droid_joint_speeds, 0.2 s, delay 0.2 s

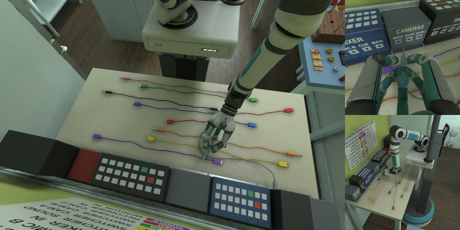R joints -57 58 128 71 -57 150, 428 208 86, 78 -25 -57, -62 -43 -66, 23, tips 0 -28 146, 27 -9 147, 5 9 145, 12 -17 93, -9 -1 145. Torso joints 856. Base. Camera 598 126 735, -39 -15 -91, -21 97 -7

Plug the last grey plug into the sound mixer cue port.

[-0.04, 0.08, -0.16, -0.44, 0.00, -0.11, 0.95, 0.000, 0.000, 0.000, 0.000, 0.000, 0.000, 0.000, 0.000, 0.000, 0.000, 0.000, 0.000, 0.000, 0.000, 0.000, 0.000, 0.000, 0.000, 0.00]
